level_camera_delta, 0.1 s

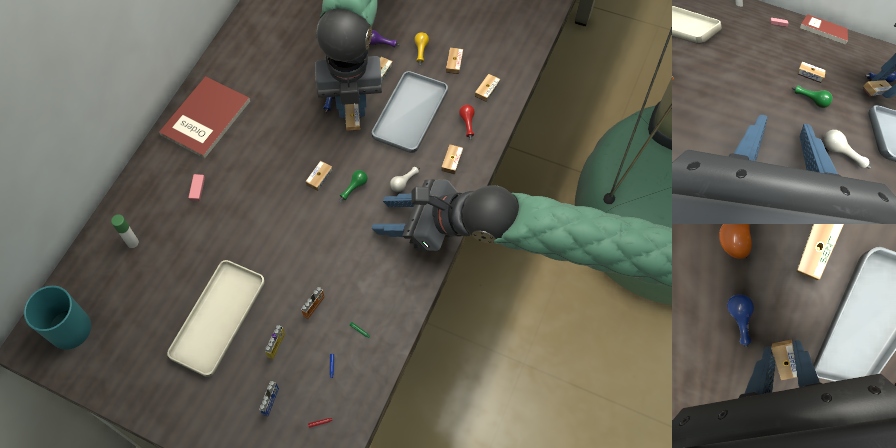R -63 1215 869, 0 100 0, 100 0 3, 25. L -7 1224 652, -78 55 31, 37 0 93, 45. Camera 2022, -7 88 46, 100 8 0

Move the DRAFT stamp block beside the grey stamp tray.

R501502500500500500495 L501498500500500500500
